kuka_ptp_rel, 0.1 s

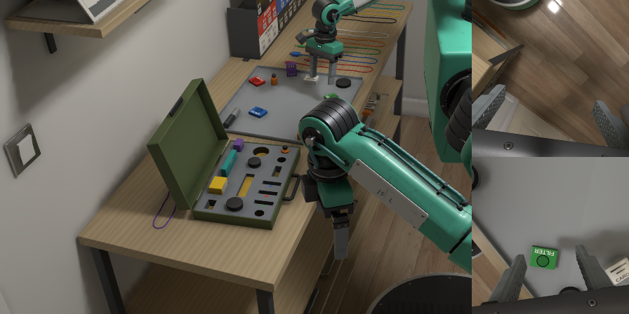R joints 91 92 -108 121 -96 68 -23, 414 -466 93, 8 11 -99, 78 -62 0, 62. L joints 109 96 -81 125 106 -114 49, 342 490 343, -1 0 -100, -30 95 0, 110. Torso joints 661. Base. Camera 295 1333 1118, 19 -79 -59, -98 -16 -10

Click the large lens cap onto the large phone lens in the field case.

R: PTP_REL {A1 0.30, A2 2.29, A3 -0.54, A4 -0.78, A5 -0.82, A6 1.27, A7 -5.53}
L: PTP_REL {A1 -0.78, A2 -0.08, A3 0.85, A4 -0.08, A5 0.11, A6 -0.03, A7 0.02}
SET_torso({t1 -0.9})
